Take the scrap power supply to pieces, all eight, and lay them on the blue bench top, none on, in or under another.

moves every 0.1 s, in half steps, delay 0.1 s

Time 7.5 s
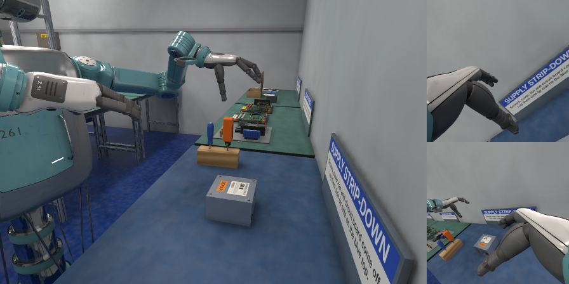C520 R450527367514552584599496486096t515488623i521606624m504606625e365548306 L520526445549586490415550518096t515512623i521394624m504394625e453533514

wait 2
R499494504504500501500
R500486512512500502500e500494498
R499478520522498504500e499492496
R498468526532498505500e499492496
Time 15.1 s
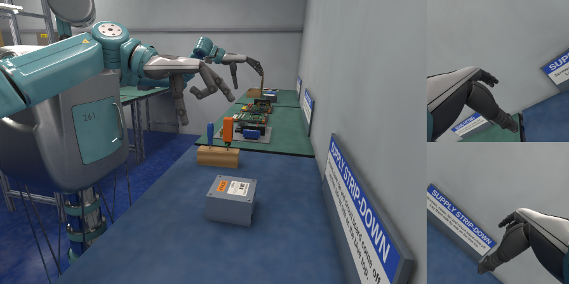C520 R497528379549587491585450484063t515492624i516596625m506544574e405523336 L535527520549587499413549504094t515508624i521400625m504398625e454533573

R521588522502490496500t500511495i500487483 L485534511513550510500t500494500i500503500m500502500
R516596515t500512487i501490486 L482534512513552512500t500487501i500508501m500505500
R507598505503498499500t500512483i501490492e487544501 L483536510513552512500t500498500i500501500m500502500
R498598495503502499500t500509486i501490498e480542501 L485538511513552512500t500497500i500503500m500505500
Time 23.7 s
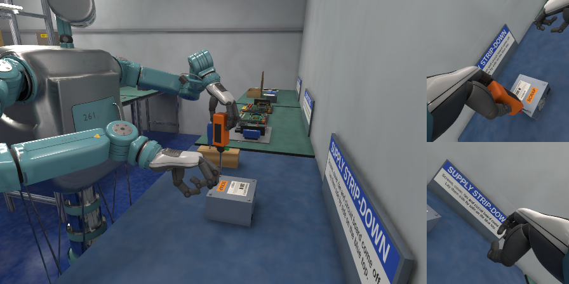C520 R496576377549586491585450483009t517530606i518564608m506543574e396545337 L507557452501600500421501561035t519481625i521431625m505431625e475538533

L502488494
L505478489
L505482489
Lt502448474
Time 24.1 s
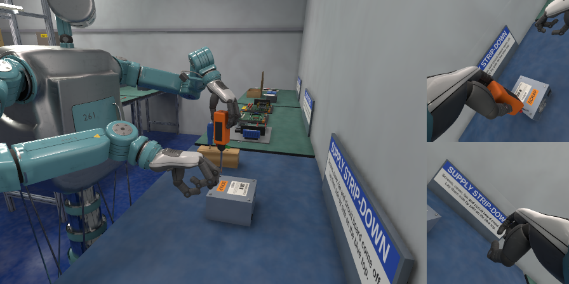C520 R496576377549586491585450483009t517530606i518564608m506543574e396545337 L508554451501600500421500561034t520480625i520430625m505431625e475536531

hold
hold
L494508510
L491516518
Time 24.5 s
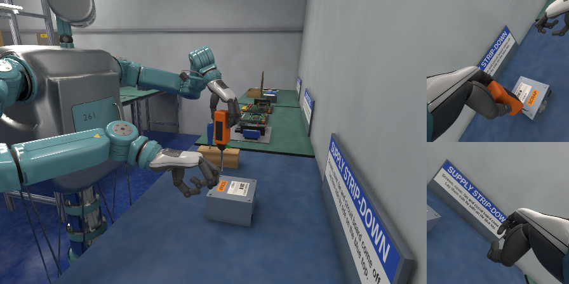C520 R496576377549586491585450483009t517530606i518564608m506543574e396545337 L508554451501600500421501561035t519480624i520430625m505431625e475536531

L494514515t502448475
hold
L500498500
hold
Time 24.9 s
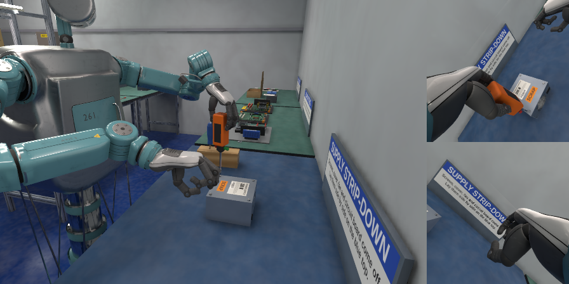C520 R496576377549586491585450483009t517530606i518564608m506543574e396545337 L507557453501600500421500561035t517480625i520431625m505431625e474538534

L501496498
L504488491
L508480481502500501500
L506482485
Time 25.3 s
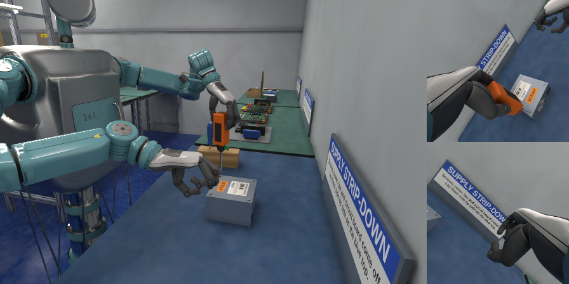C520 R496576377549586490585450483009t517530606i518564608m506543574e396545337 L508556452501600500421500561035t517480625i520431625m505431625e475538533

L500492494
hold
hold
L497508507t502448475e498500514
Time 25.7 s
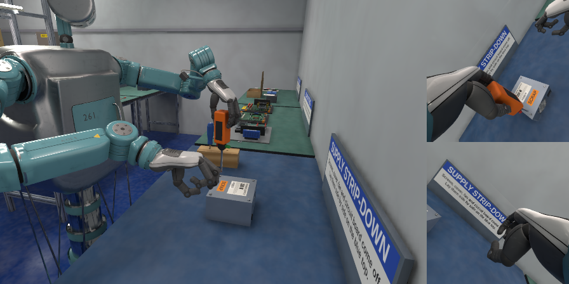C520 R496576377549586491585450483009t517530606i518564608m506543574e396545337 L508554450500600501421500561035t517480625i520431625m505431625e476536530

L494518515
L495512513
hold
hold
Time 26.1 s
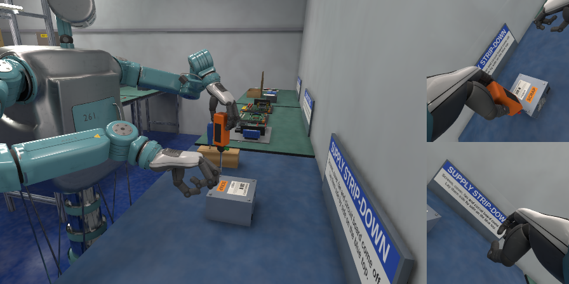C520 R496576377549586491585450483009t517530606i518564608m506543574e396545337 L507557453500600501421500561035t513480624i521431625m505429625e475537533

hold
L504490491
L506482485
L505484487t509449476m500520492
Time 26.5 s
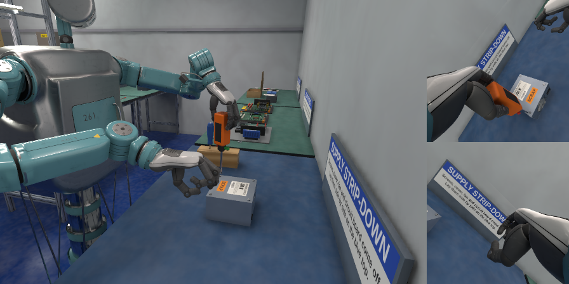C520 R496576377549586490585450483009t517530606i518564608m506543574e396545337 L508556451500600501421500561035t512480624i521431625m505429625e475537532

hold
hold
hold
L493508506
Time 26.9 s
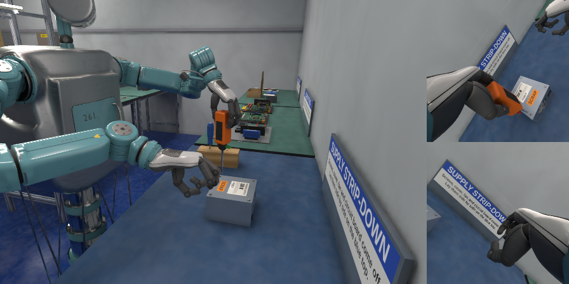C520 R496576377549586491585450483009t517530606i518564608m506543574e396545337 L508555450500600501421500561035t513480624i521431625m504429625e476536530

L489516511
L493512508
L497502503
hold
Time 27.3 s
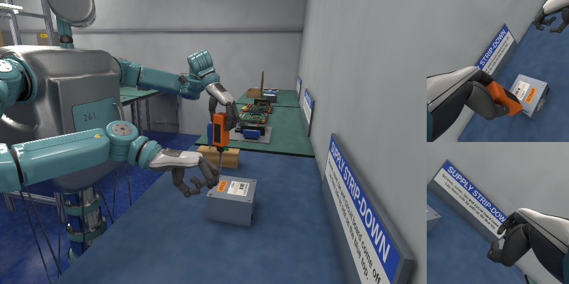C520 R496576377549586491585450483009t517530606i518564608m506543574e396545337 L507557452500600501421500561035t513480624i521431625m504429625e475537532

hold
Lt509449475
L502504501
L502510501
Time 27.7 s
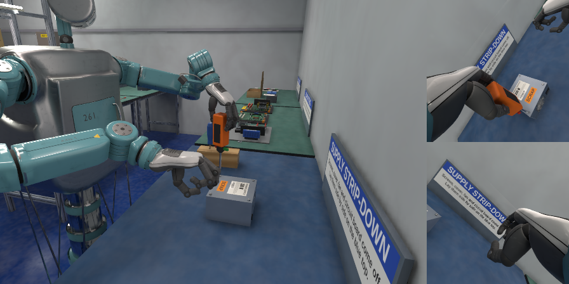C520 R496576377549586491585450483009t517530606i518564608m506543574e396545337 L507557452500600501421500561035t515480624i520430625m504430625e475538532

L500514500
L500514500
L500518500
hold
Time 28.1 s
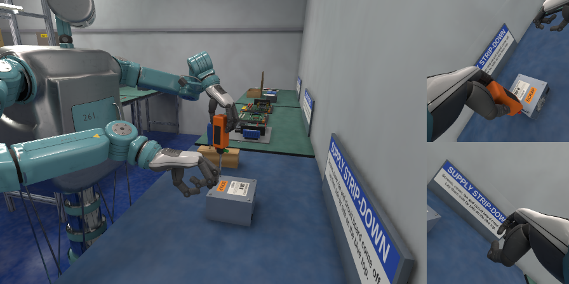C520 R496576377550586490585450483009t517530606i518564608m506543574e396545337 L507559452501600500421500561035t515480624i520431625m504430625e475538533

hold
L500516500
hold
L499516502
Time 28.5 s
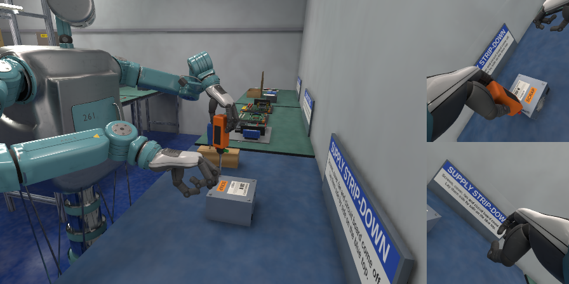C520 R496576377550586491585450483009t517530606i518564608m506543574e396545337 L507558451501600500421500561035t515480624i520431625m504430625e475538533

hold
hold
hold
hold
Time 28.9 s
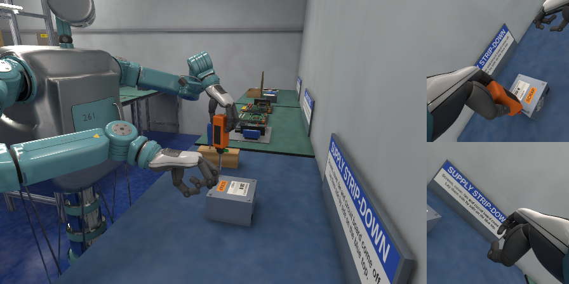C520 R496576377550586491585450483009t517530606i518564608m506543574e396545337 L507558452501600500421500561035t515480624i520431625m504430625e475538533

L500516500
hold
hold
L499514502
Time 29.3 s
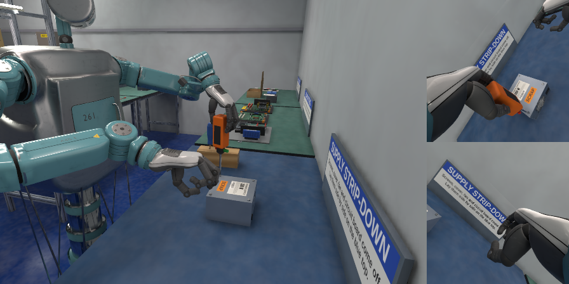C520 R496576377550586491585450483009t517530606i518564608m506543574e396545337 L507558451501600500421500561035t515480624i520431625m504430625e475538533

hold
hold
hold
hold
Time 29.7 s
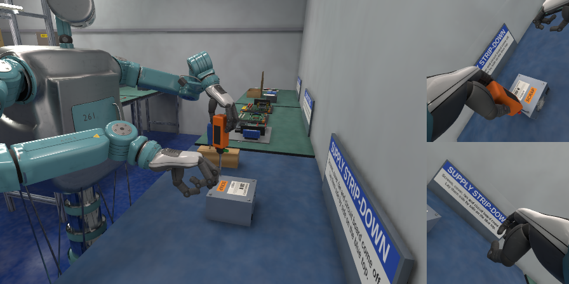C520 R496576377550586491585450483009t517530606i518564608m506543574e396545337 L507558451501600500421500561035t515480624i520431625m504430625e475538533

hold
hold
hold
hold
